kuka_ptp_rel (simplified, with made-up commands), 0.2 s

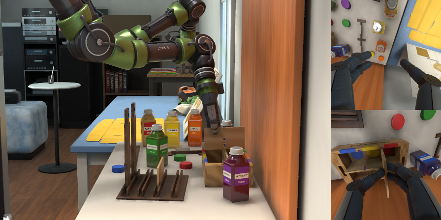R joints -32 26 66 -33 -100 -58, 584 29 136, 19 14 -97, -2 99 14, 0, tips 0 -9 144, 12 7 146, -12 7 146. L joints 17 17 103 -43 -109 -115, 513 423 281, 0 0 -100, -17 98 0, 60, tips 0 39 146, 12 -38 147, -12 -38 147. Torso joints 771. Base. Camera 475 -1487 425, -2 99 -15, 100 2 0

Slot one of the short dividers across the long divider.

R: PTP_REL {A1 0.08, A2 -0.05, A3 -0.40, A4 0.03, A5 0.43, A6 0.18}
L: GRIP(60.2)
